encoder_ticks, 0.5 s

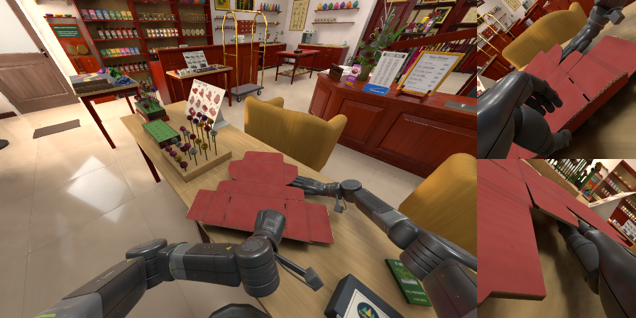R joints 51 40 -61 46 134 -52 -93, 585 -277 763, 20 34 -92, 48 78 39, 29, tips 55 104 74, 26 143 97, 4 153 102, -17 145 97, -40 123 85. L joints 42 6 -77 125 -5 -99 60, 335 -102 907, 26 -10 -96, -89 36 -28, 34, tips 15 -22 124, 21 -72 126, 4 -71 125, -12 -72 121, -27 -74 109. Torso joints 298. Base. Head 2 38. Camera 96 0 1399, 77 2 -64, 3 -100 0
2633,2502,1359,2567,3577,1457,989,29,55,104,74,26,143,97,4,153,102,-17,145,97,-40,123,85,2525,2120,1172,3471,1986,921,2731,34,15,-22,124,21,-72,126,4,-71,125,-12,-72,121,-27,-74,109,298,0,0,2048,2067,2477

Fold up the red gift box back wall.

2632,2503,1359,2569,3577,1458,990,29,55,105,74,26,143,97,5,153,101,-17,145,98,-41,125,84,2560,2169,1246,3355,2021,1076,2710,34,15,-22,124,21,-72,126,4,-71,125,-12,-72,121,-27,-74,109,298,0,0,2048,2068,2477
